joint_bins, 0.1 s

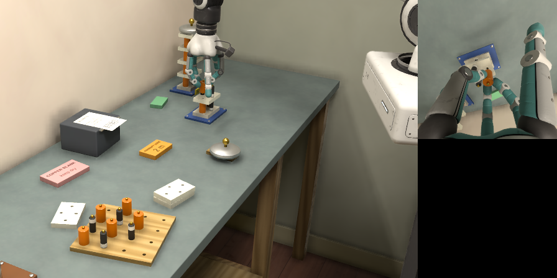R joints 43 59 70 0 50 -38, 544 -451 114, 0 0 -100, 100 -10 0, 15, tips 0 -15 146, 100 -32 140, 9 13 146, -9 12 146, -89 -29 145. Torso joints 778. Camera 437 1116 673, 5 -90 -43, -100 -8 5

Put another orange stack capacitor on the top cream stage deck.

128 129 127 127 128 129 0 128 128 128 128 128 128 128 128 128 128 128 128 128 128 128 128
